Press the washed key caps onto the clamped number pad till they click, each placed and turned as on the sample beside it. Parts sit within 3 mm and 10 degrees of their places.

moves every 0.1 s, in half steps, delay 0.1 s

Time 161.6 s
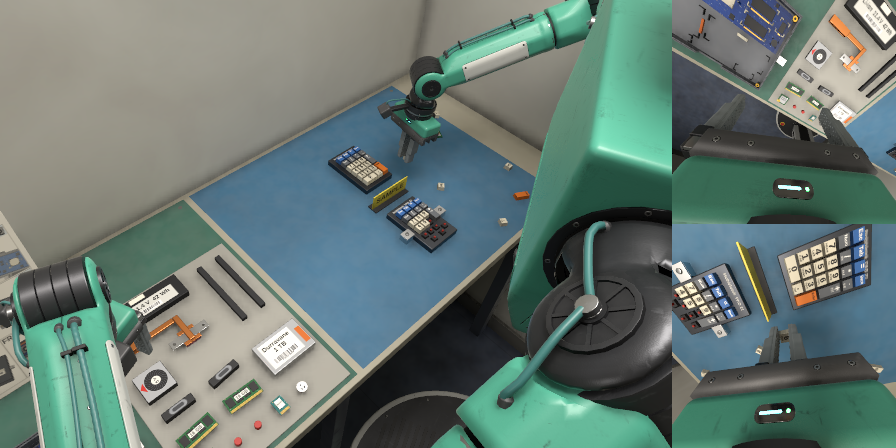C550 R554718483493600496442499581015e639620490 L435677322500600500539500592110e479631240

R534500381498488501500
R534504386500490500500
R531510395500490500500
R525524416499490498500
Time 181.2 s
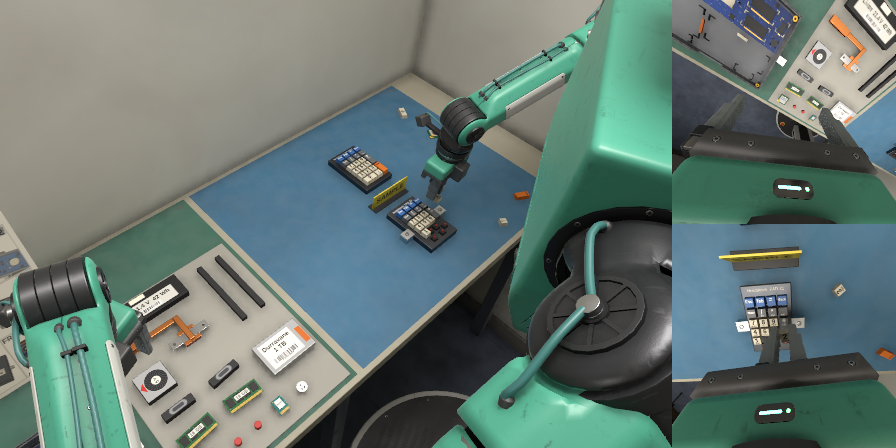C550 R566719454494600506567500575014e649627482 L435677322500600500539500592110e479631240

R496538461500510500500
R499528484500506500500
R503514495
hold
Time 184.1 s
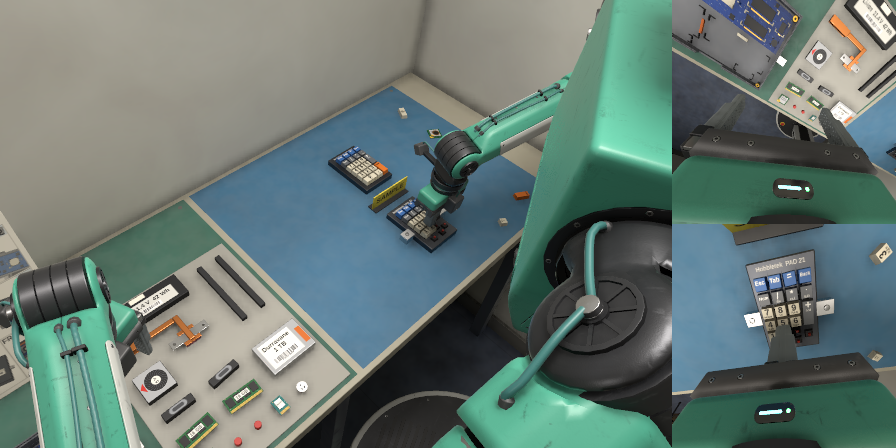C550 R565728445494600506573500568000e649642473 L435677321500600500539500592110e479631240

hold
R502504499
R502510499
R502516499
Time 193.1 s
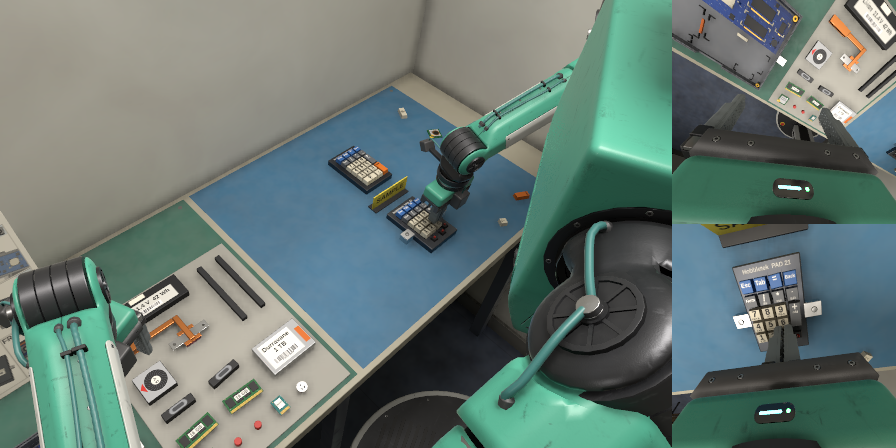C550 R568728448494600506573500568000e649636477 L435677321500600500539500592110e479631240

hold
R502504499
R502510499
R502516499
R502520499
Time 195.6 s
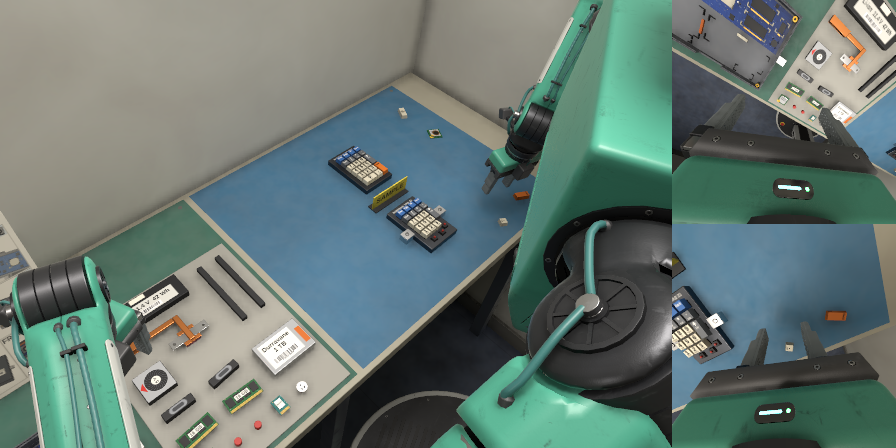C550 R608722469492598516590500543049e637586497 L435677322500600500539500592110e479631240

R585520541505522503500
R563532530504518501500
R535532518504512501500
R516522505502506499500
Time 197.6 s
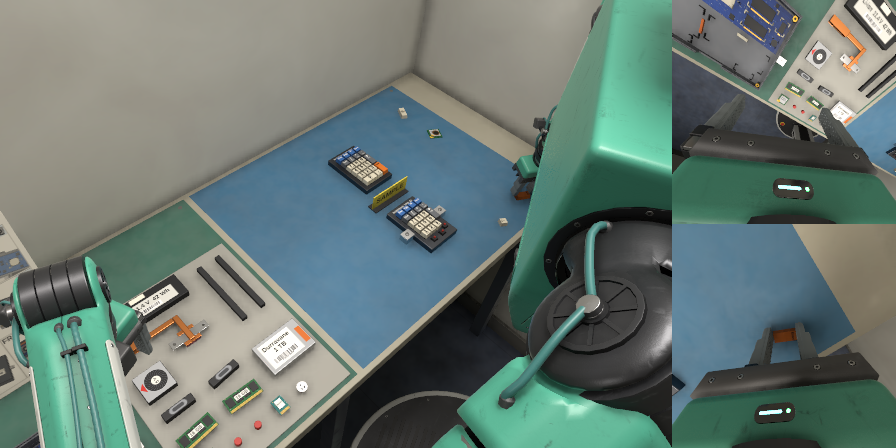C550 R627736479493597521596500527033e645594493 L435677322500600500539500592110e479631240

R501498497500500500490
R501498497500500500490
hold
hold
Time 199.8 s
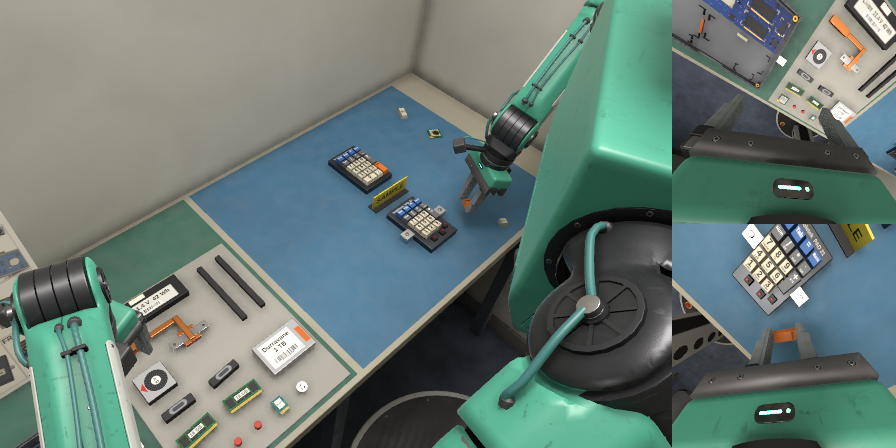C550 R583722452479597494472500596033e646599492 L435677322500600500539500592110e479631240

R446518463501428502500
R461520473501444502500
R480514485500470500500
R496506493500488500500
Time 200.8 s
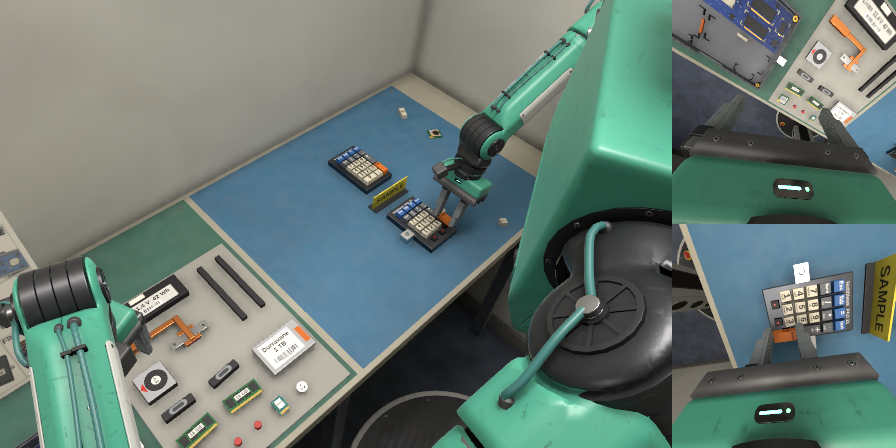C550 R573726446484597484432500573033e646615489 L435677321500600500539500592110e479631240

R503506501
R502508499
R501510497
R499510498
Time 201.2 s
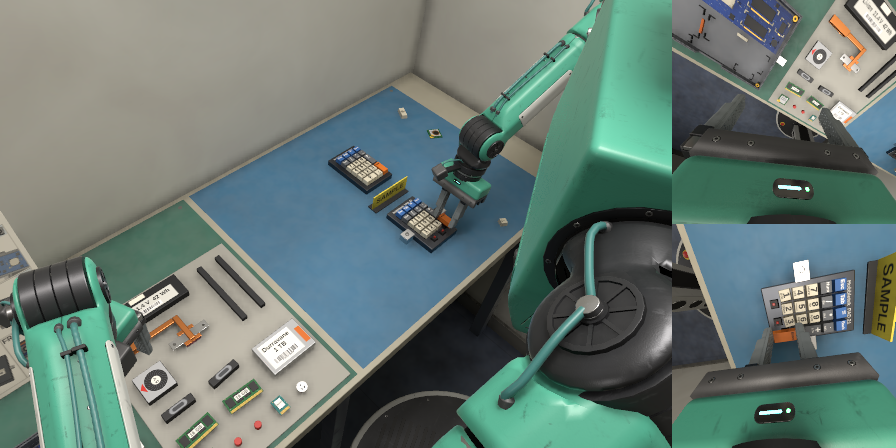C550 R573728446484597484432500573033e646616488 L435677322500600500539500592110e479631240

R500508500500498500510
R502504499500498500508
hold
hold
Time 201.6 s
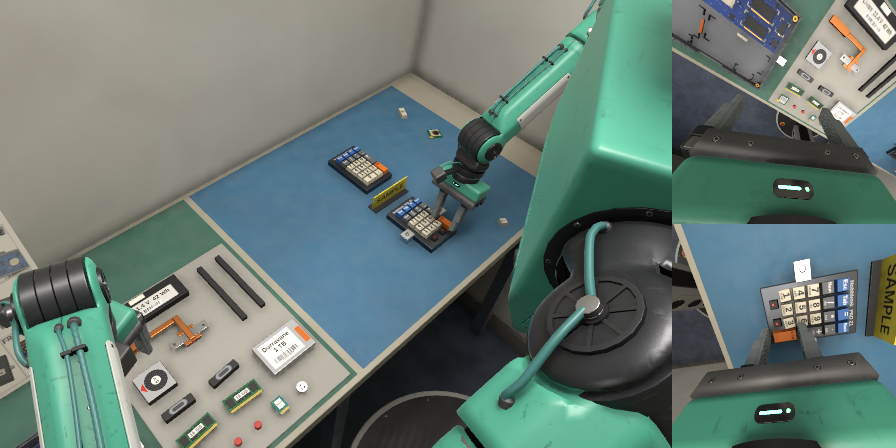C550 R573729446484597484431500572041e646618488 L435677322500600500539500592110e479631240

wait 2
R501494497
R501488497500500500460
R502490499
hold
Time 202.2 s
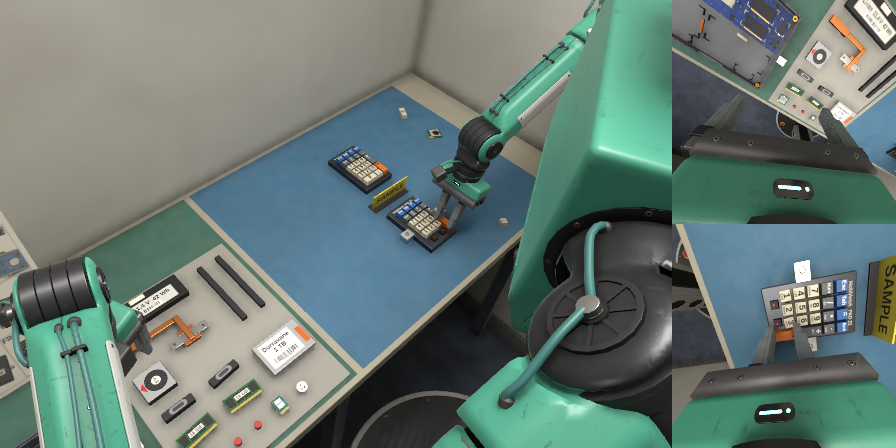C550 R573728446484597484431500572016e646617488 L435677322500600500539500592110e479631240

hold
hold
R502504499
R501510497
R501514497
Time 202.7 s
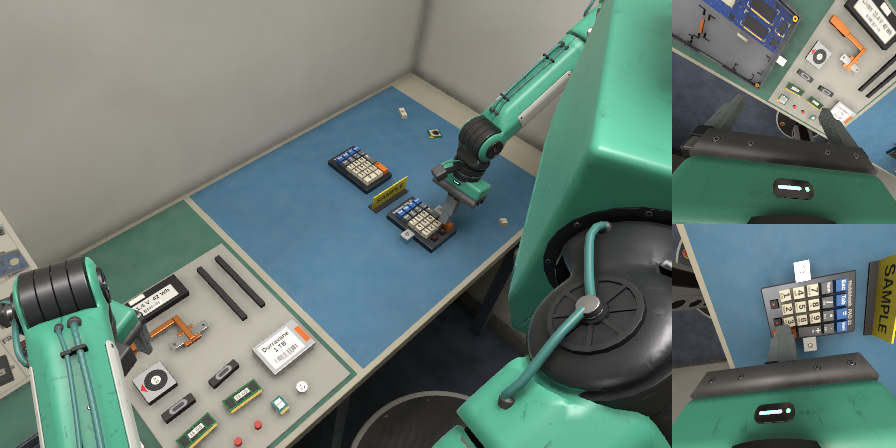C550 R573728446484597484431500572000e646617488 L435677322500600500539500592110e479631240

R502518499
R502524499
R502530499
R502532499
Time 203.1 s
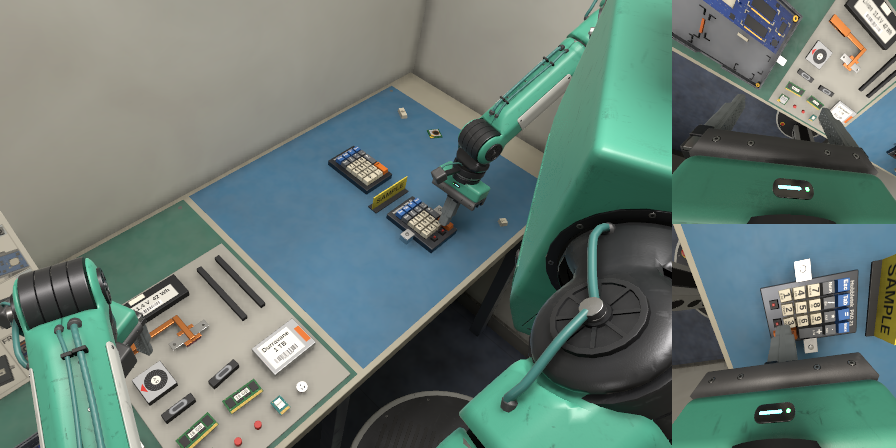C550 R573730446484597484431500572000e646618487 L436677321500600500539500592110e479631240

hold
hold
hold
R502512499
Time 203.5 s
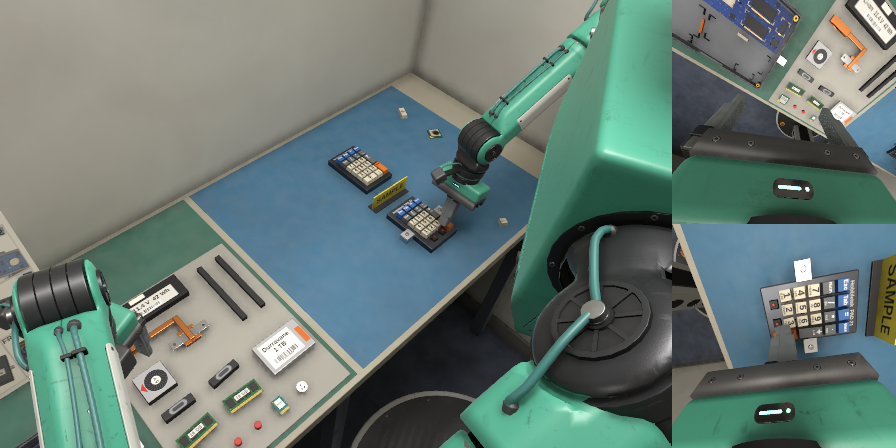C550 R573730446484598485431500572000e646618487 L435678321500600500539500592110e479631241

R502494499
R502482499
R500470500501502502500
R501460508503510501500
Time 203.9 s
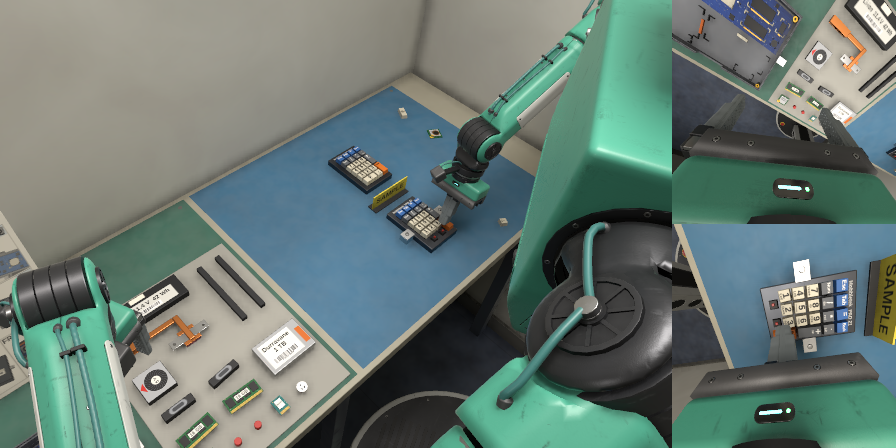C550 R573728446484597484431501572000e646617488 L435678322500600500539500592110e479632240

R501454523502520499530
R497460549501538497500
R493470576501554497500
R491484600501562497500
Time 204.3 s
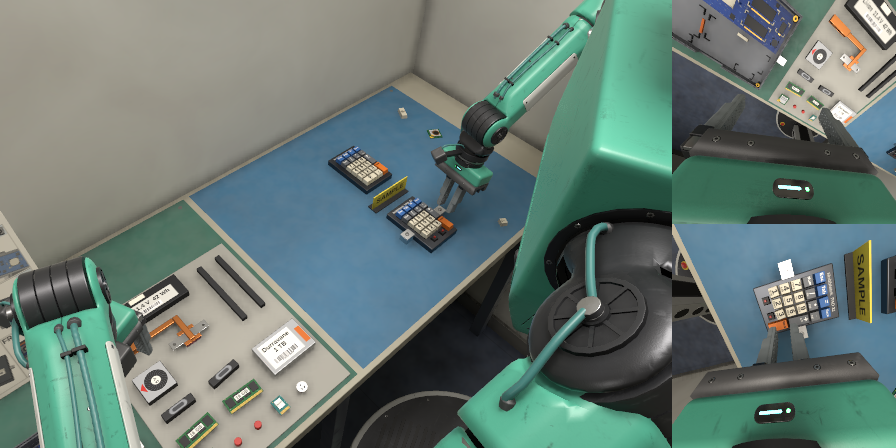C550 R573720452482598488443500582029e645607492 L435677321500600500539500592110e479631240

R490494617501566496500
R488498624501568496500
R488498624501568496500
R488498624501566496500
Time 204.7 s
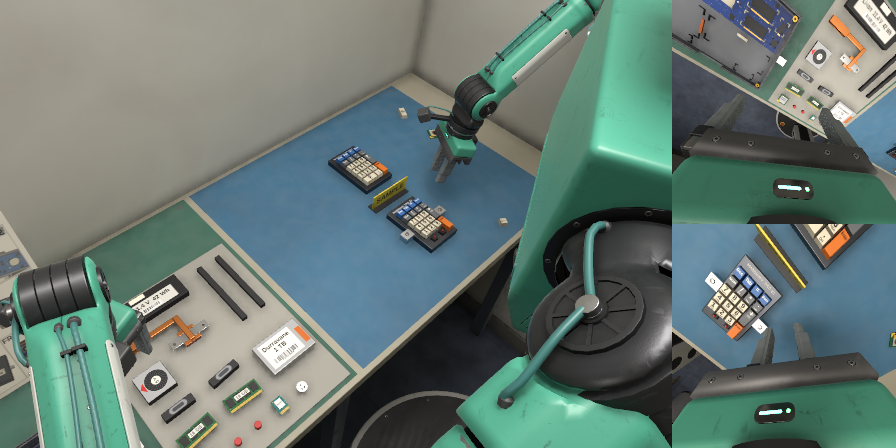C550 R570718475482598497488500599030e642598494 L435677322500600500539500592110e479631240

R488498624501566496500
R490500623501566496500
R488498624499566496500
R488498624499566496500
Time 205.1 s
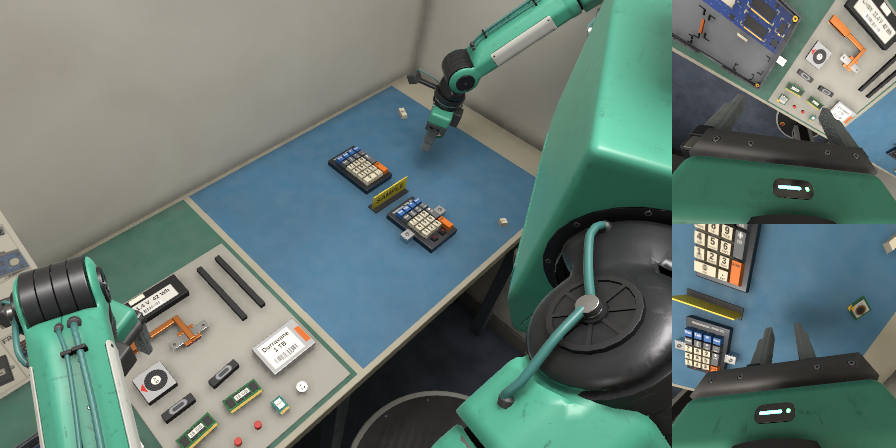C550 R567718502486599505537500593030e642599494 L435677322500600500539500592110e479631240

R488498624499566496500
R488500622499566496500
R488500622499566496500
R486504616499564498500
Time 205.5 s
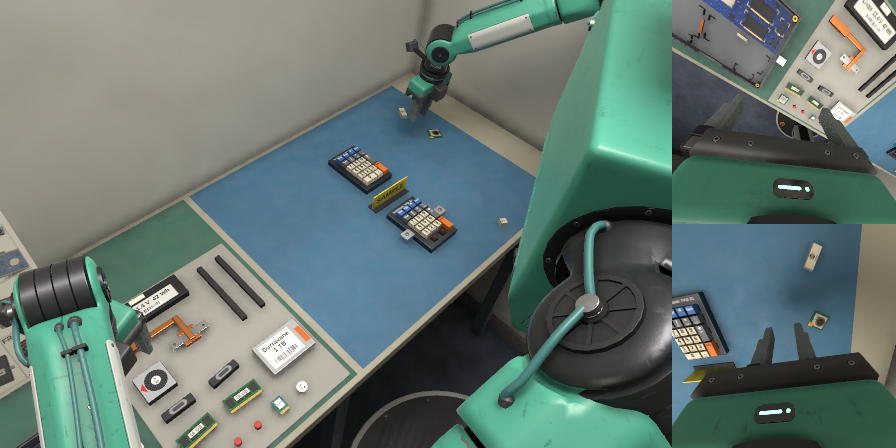C550 R564718529492599508577501564030e640613492 L435677322500600500539500592110e479631240

R488514605499558498500
R490534585499542498500
R493548561499526498500
R496546533
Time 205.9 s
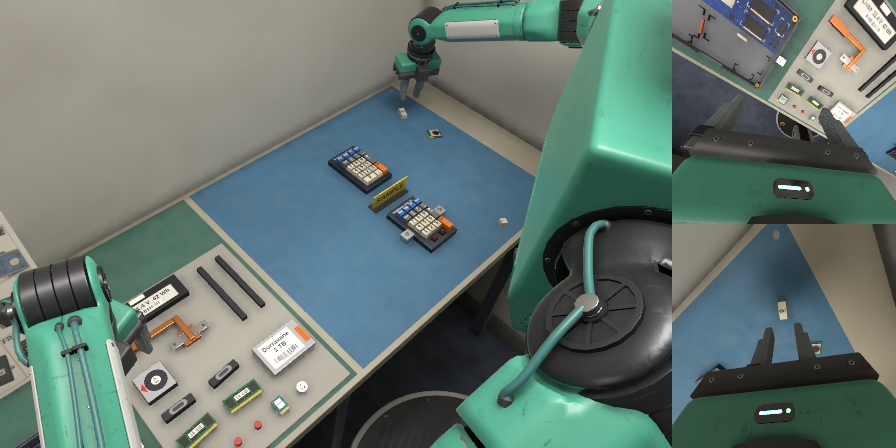C550 R562722552497600508596501528030e626630490 L435677322500600500539500592110e479631240

R500532513504502499500
R503514501
hold
hold
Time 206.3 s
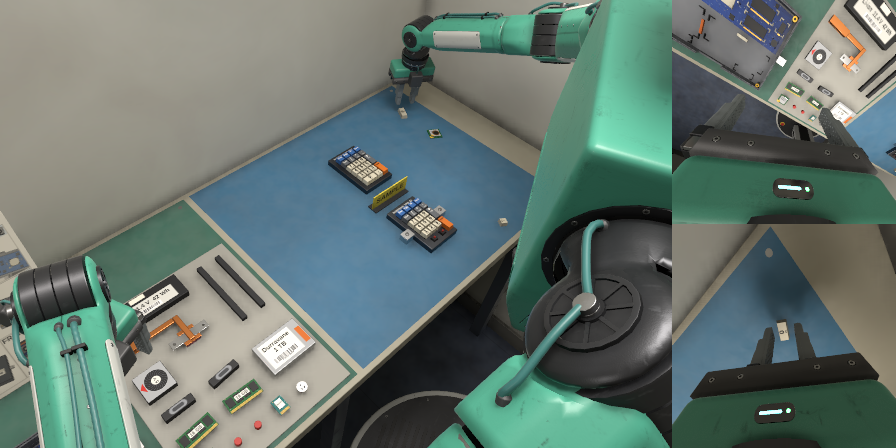C550 R561729557498600508597500522030e618637488 L435677322500600500539500592110e479631240

hold
R499508498
R499518496
R498524494
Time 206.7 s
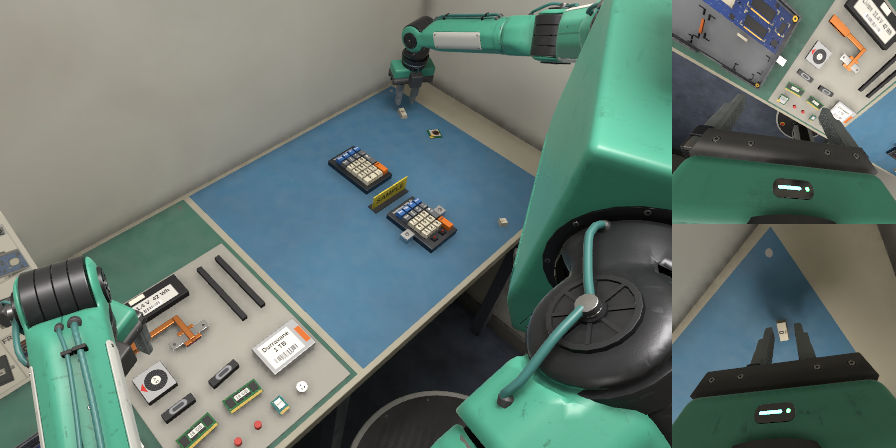C550 R561730557498600508597500523030e618637488 L435677322500600500539500592110e479631240

R501522496
R501516496
R501508497
R501502497
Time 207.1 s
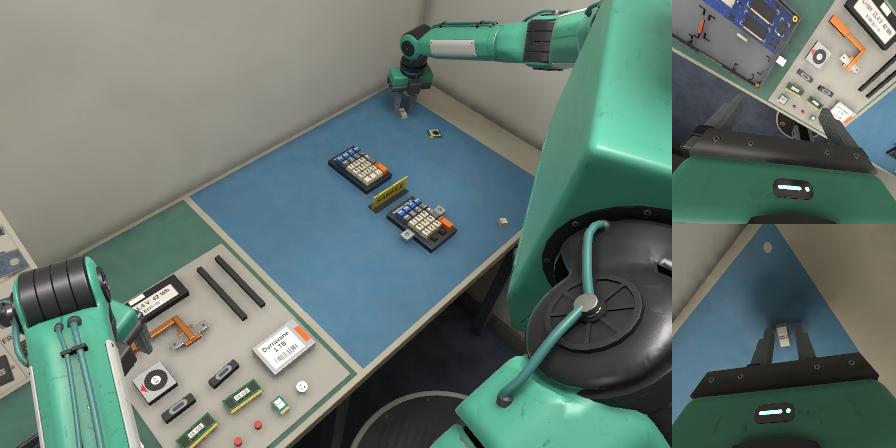C550 R561735557498600508597500523030e615640487 L435677322500600500539500592110e479631240

hold
hold
R501496497500500500470
hold
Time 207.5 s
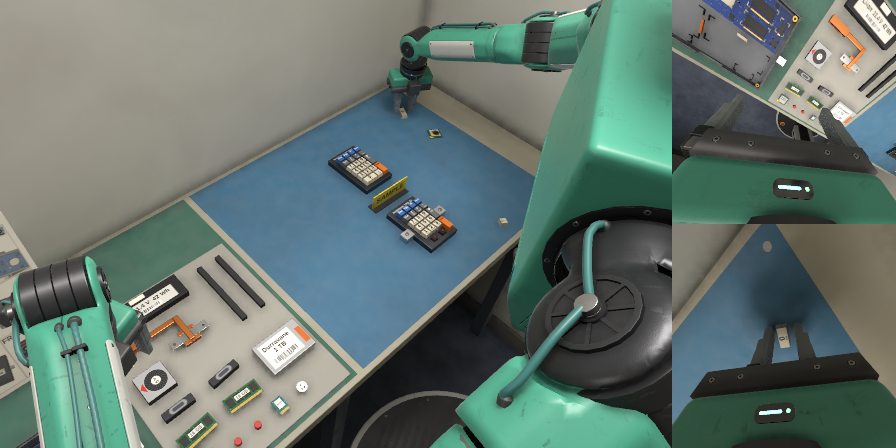C550 R561736557498600509597500523030e614640486 L435677322500600500539500592110e479631240

hold
R501498497
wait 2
R501480497
R501460496
R504436486500502500500
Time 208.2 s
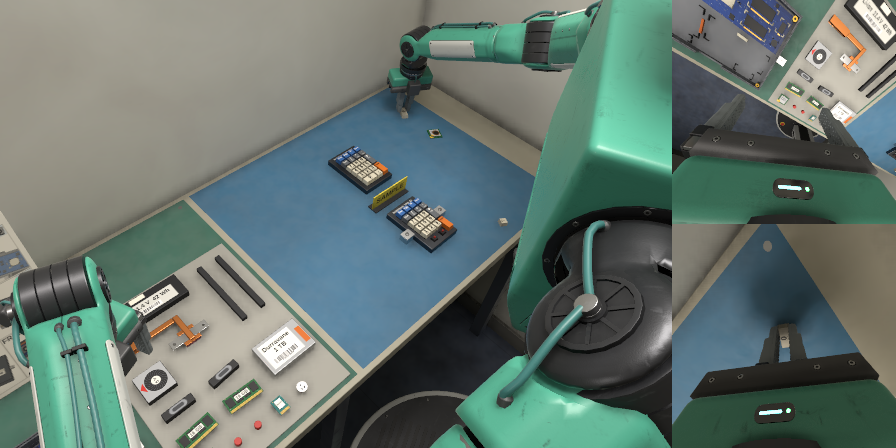C550 R561735557498600508597500523014e615640487 L435677322500600500539500592110e479631240

R505422471500504500500
R507430445500510500500e566442514
R507450420499518503500e566440510
R511472393499526503500
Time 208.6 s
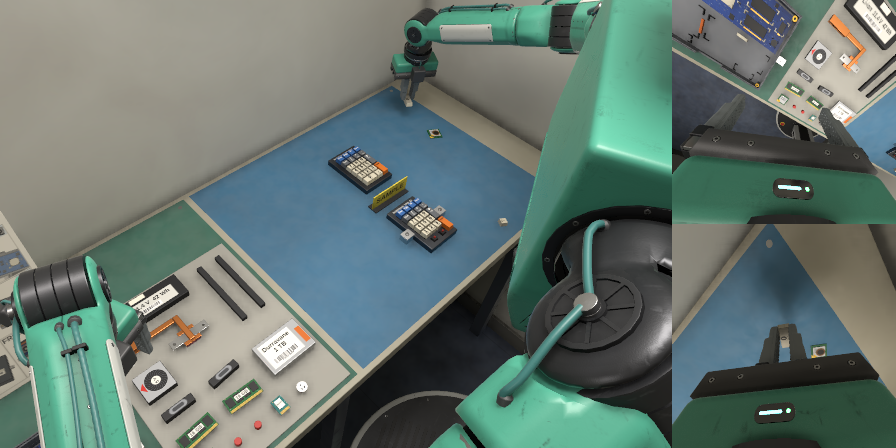C550 R561721551499600509598499519014e627630490 L436677322500600500539500592110e479631240

R511488374498532501500
R510496366498534501500
R510498364498534501500
R512500363498534501500
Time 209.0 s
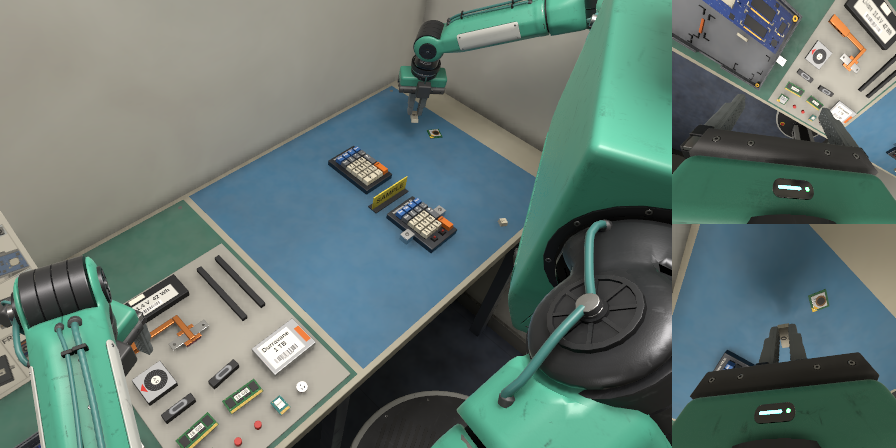C550 R563717526500600509600500498014e639618491 L435677322500600500539500592110e479631240

R512500363498534501500
R512498363498534501500
R510498366500534500500
R512498363500534500500
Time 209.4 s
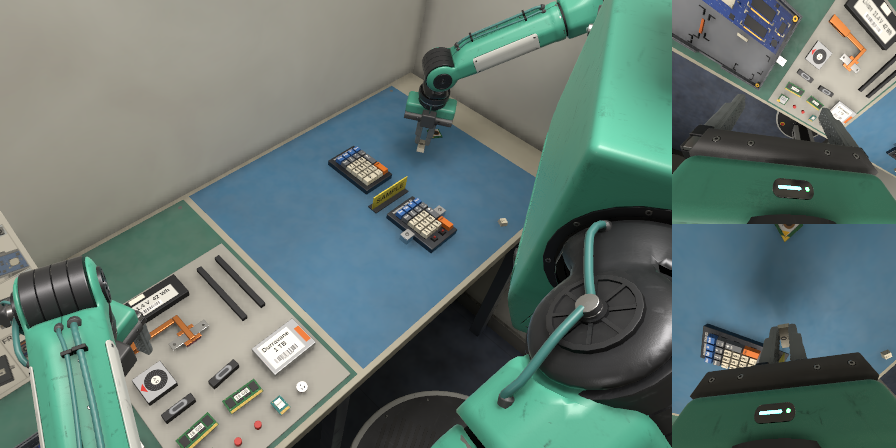C550 R565718498502600509596500474014e644615490 L435677322500600500539500592110e479631240

R512498363498532501500
R512498363498532501500
R510500366500534500500e510572461
R509506373500534500500
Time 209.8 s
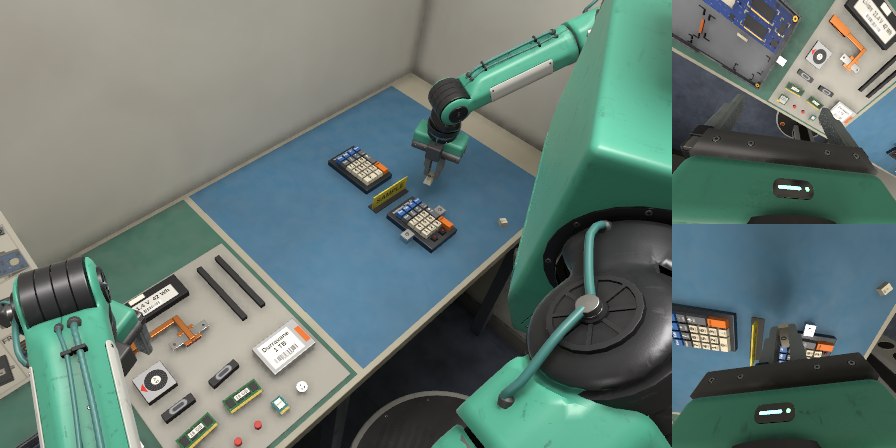C550 R568717473504600508589500454014e648624484 L435677322500600500539500592110e479631240

R508512384500532500500
R508528405497528499500
R506540430498524501500e510574434
R504538461500514500500e510556442
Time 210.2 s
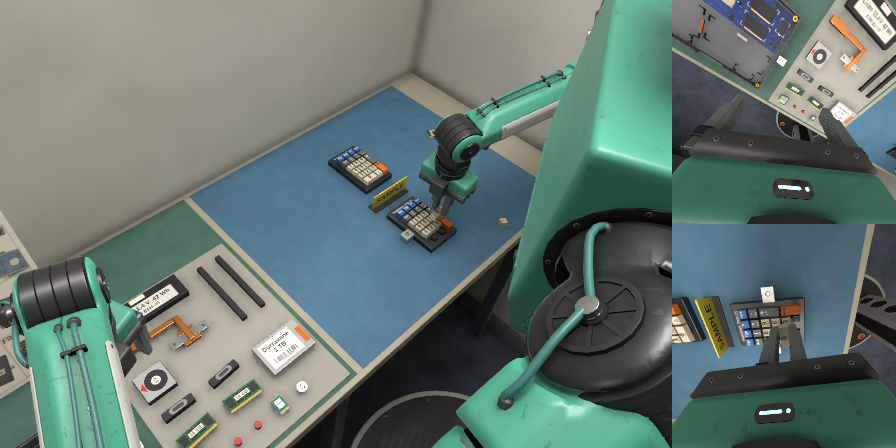C550 R570721445506600507573500432014e650641473 L435677321500600500539500592110e479631240

R503526482500506500500e508536460
R503514495500502500500
hold
hold
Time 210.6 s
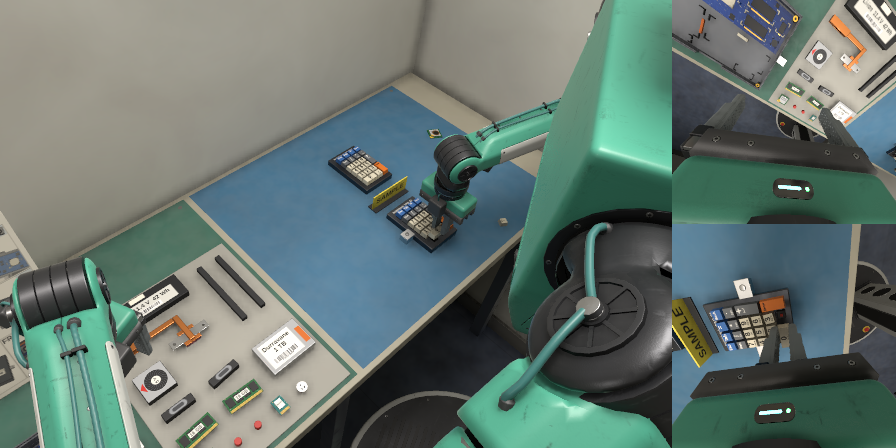C550 R570727440506600506568500427014e652649464 L435677321500600500539500592110e479631240

hold
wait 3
R503498501
hold
hold
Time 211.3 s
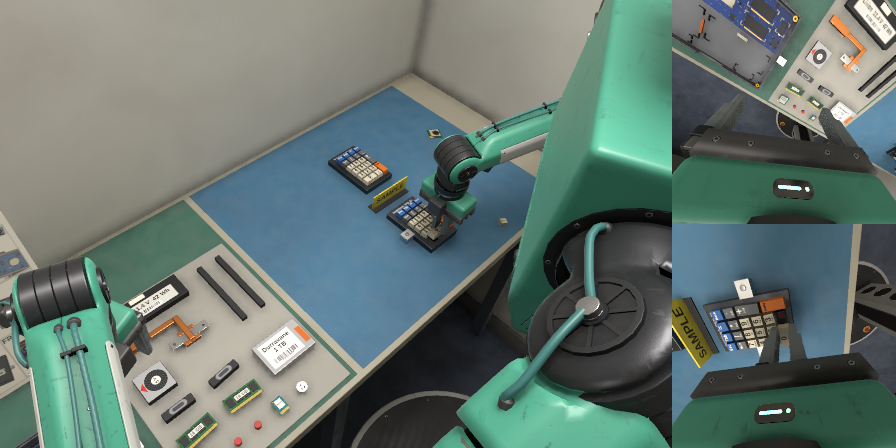C550 R570727440506600506568500427014e652649464 L435677321500600500539500592110e479631240

hold
R499502498e501508489
R499506498e504516480
R499508498e505518477
R502510499e505516477
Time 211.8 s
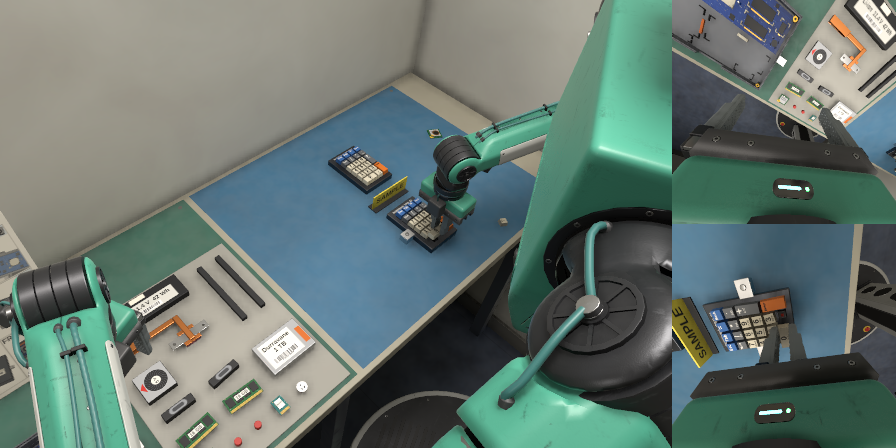C550 R570728440506600506568500427014e653650462 L435677321500600500539500592110e479631240

R502510499
R502508499500500500510
R502504499500500500508
hold
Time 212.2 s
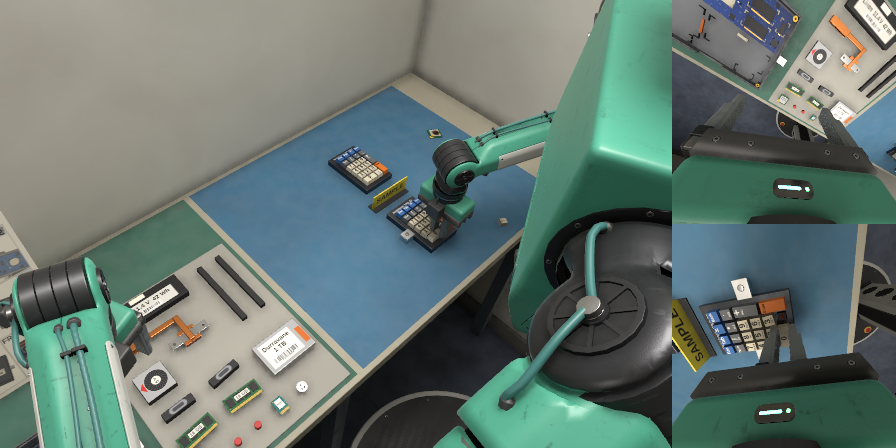C550 R570730440506600506568500427018e653652459 L435677321500600500539500592110e479631240

hold
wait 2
R502494499
R502488499500500500478
R502490499
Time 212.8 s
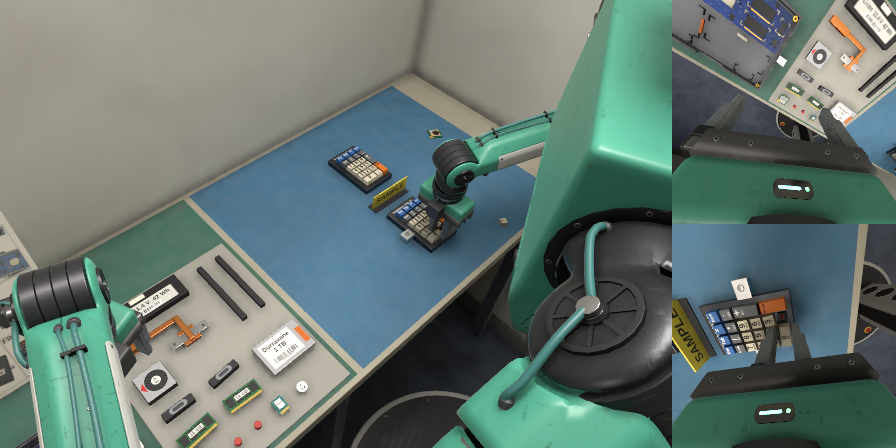C550 R570729440506600506568500427022e653652459 L435677321500600500539500592110e479631240

hold
hold
hold
R500504500
R502510499
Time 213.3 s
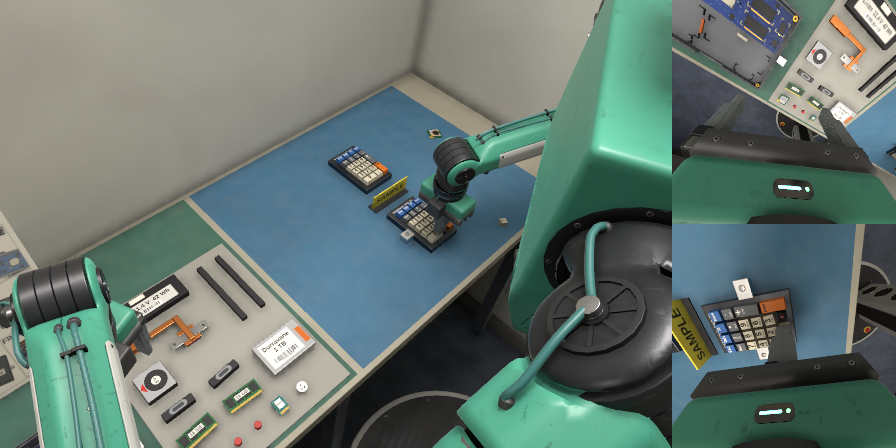C550 R570728440506600506568500427000e654652459 L435677321500600500539500592110e479631240

R501516497
R501518497
R501524497
R501532497
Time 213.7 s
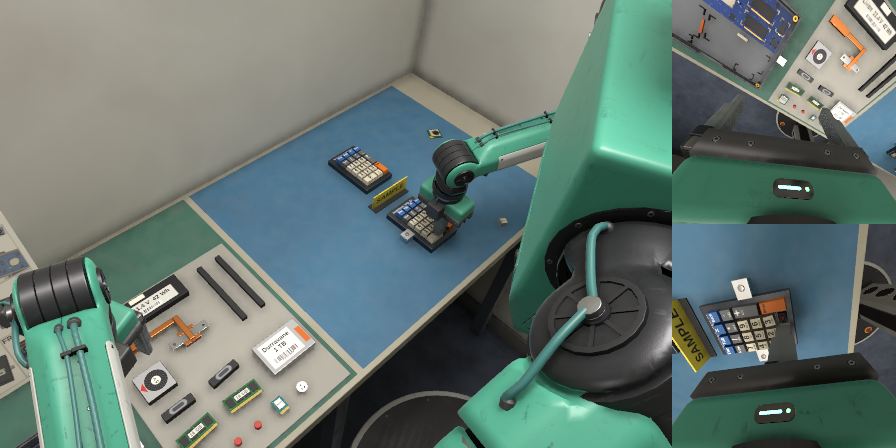C550 R570730440506600506568500427000e653652459 L435677321500600500539500592110e479631240

hold
hold
hold
hold
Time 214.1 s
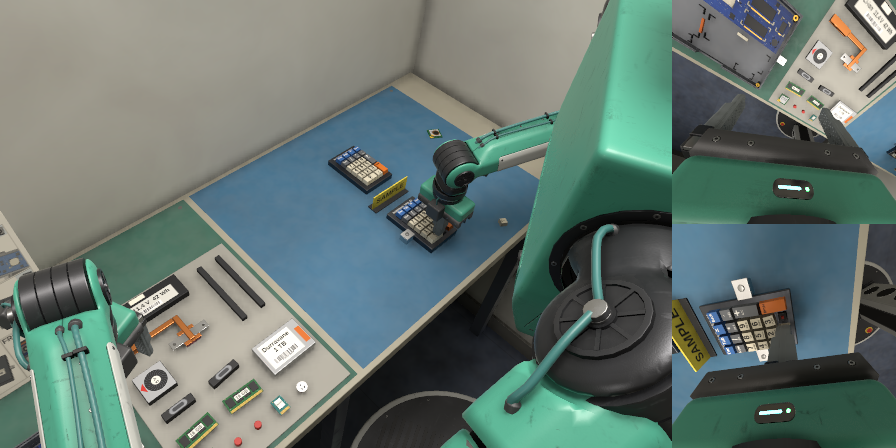C550 R570730440506600506568501427000e653653458 L436677321500600500539500592110e479631241

R504512499
R504494499
R504484499500496500500
R506478500500488500500
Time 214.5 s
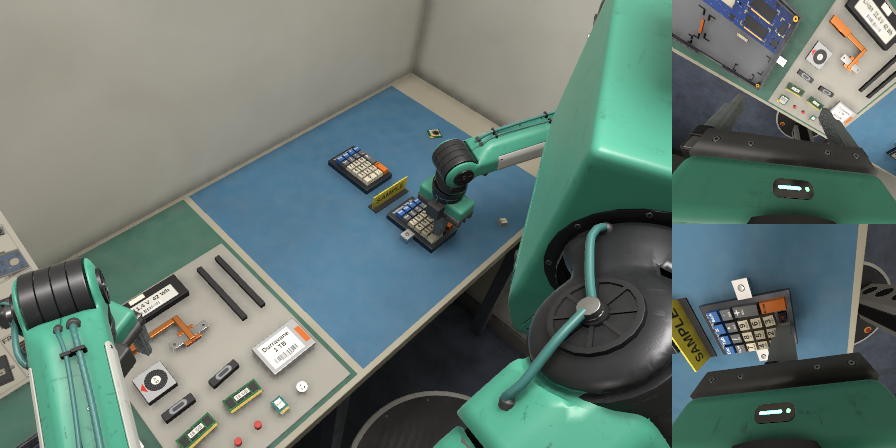C550 R570729440507600506569500427000e653653459 L435678322500600500539500592110e479632240

R518474503500466500500e501460540
R528472508501440502530e502434563
R539474517501416502500e502410577
R551482521500402500500e500394582
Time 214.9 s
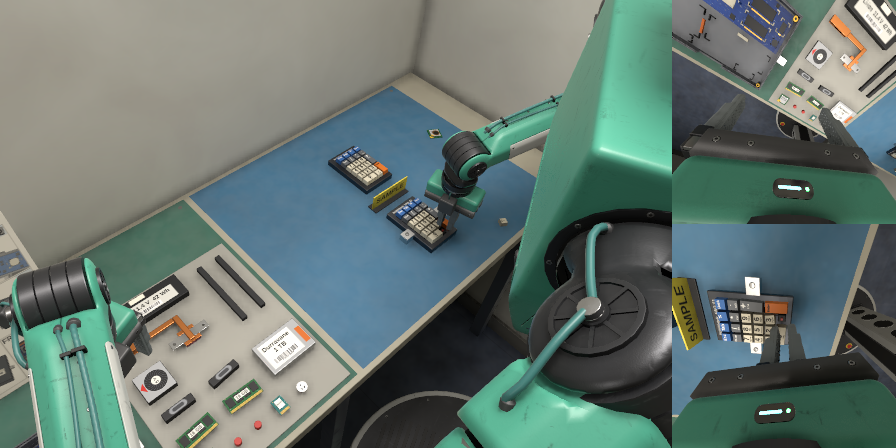C550 R574724441504600508588501453023e654644466 L435677321500600500539500592110e479631240

R560490522500396500500e492384578
R564496521500394500500
R566498522500394500500
R564498523500394500500
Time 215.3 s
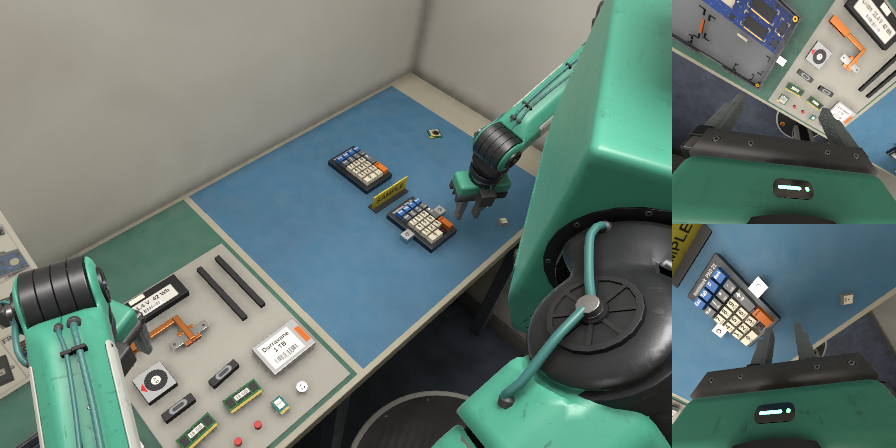C550 R586722446497600509596500528030e653621483 L435677322500600500539500592110e479631240

R564498523500394500500
R564500521500394500500
R561504520500394500500
R557510519502396499500
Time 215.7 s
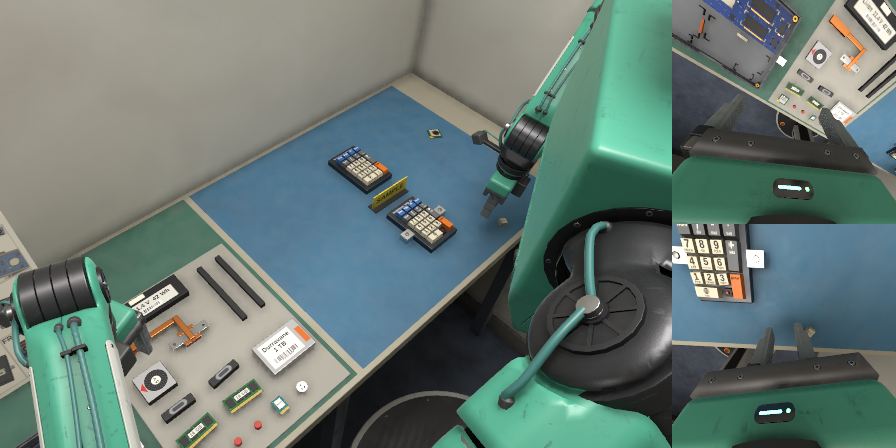C550 R599722451492600504547500588030e647600492 L435677322500600500539500592110e479631240

R545522515502408499500
R533532510500426500500
R520530504500454500500
R509520501500480500500
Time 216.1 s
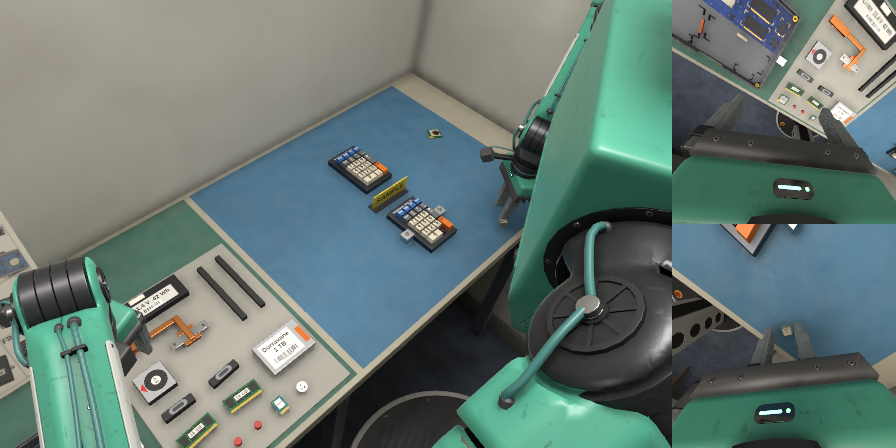C550 R607728454491600499487500599030e644595494 L435677322500600500539500592110e479631240

R504510499500494500500
R502504499
hold
hold
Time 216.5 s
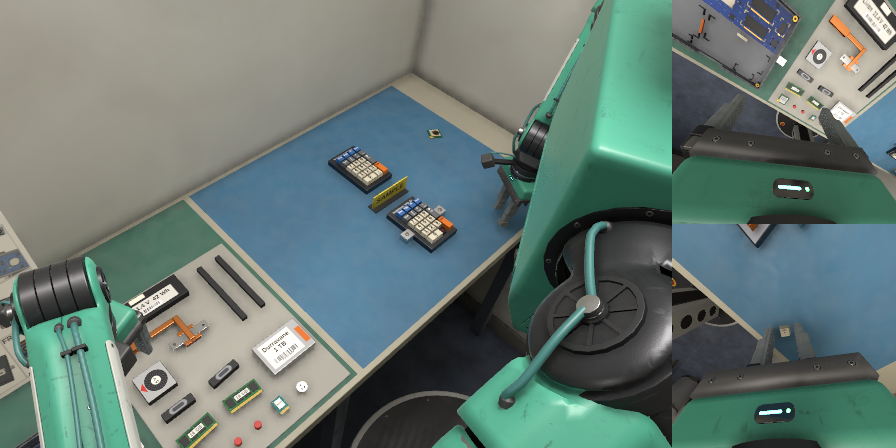C550 R608730454491600498482500598030e646597493 L435677322500600500539500592110e479631240

R502508499500498500500
R504518501
R504524501500498500500
R504524499502498499500
R502518499502498499500
